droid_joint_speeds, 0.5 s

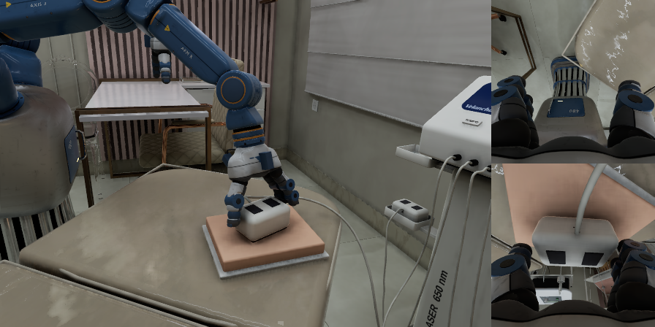R joints 8 68 -47 59 20 38 -56, 578 -509 768, 13 -28 -95, 94 35 3, 111, tips 0 -67 117, 14 67 118, -16 67 118. L joints -44 41 -18 94 -6 56 123, 445 -49 968, 0 0 -100, 0 -100 0, 115, tips 0 72 116, 15 -71 117, -15 -71 117. Torso joints 126. Camera 367 -1048 1061, 29 89 -34, 95 -30 3

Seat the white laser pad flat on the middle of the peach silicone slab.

[-0.23, -0.31, -0.08, 0.24, -0.11, 0.12, 0.02, 0.00, 0.000, -0.004, -0.004, 0.002, 0.000, -0.002, 0.000, 0.002, -0.002, 0.00, 0.00, 0.00, 0.00, 0.00, 0.00, 0.00, 0.00, 0.000, 0.000, 0.000, 0.000, 0.000, 0.000, 0.000, 0.000, 0.000, 0.000]
